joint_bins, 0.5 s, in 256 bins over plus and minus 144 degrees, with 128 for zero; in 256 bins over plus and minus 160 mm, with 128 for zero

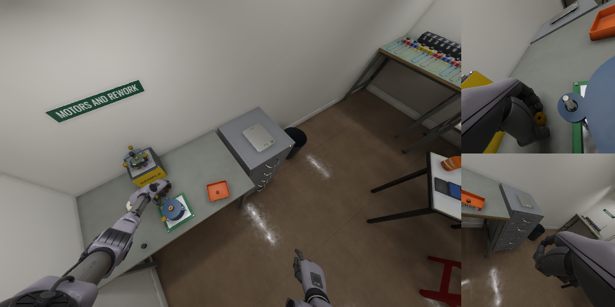R joints -44 -8 134 -2 -53 -7, 231 -251 246, 0 -1 -100, 100 0 0, 0, tips 32 78 94, 26 110 121, 5 41 64, -11 37 59, -27 36 54. L joints 7 25 43 65 -24 -50, 389 498 16, 0 0 -100, -100 0 0, 34, tips 15 -23 125, 23 -71 125, 5 -71 125, -11 -40 66, -27 -38 59. Torso joints 702. Base. Camera 223 21 1019, 47 15 -87, 31 -95 0

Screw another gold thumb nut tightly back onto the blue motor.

128 128 128 128 128 128 0 128 128 128 128 128 128 128 128 128 128 128 128 128 128 128 128 128 128 128 128 128 63 128 123 128 128 132 128 128 133 128 128 128 128 128 128 128 128 128 128 128
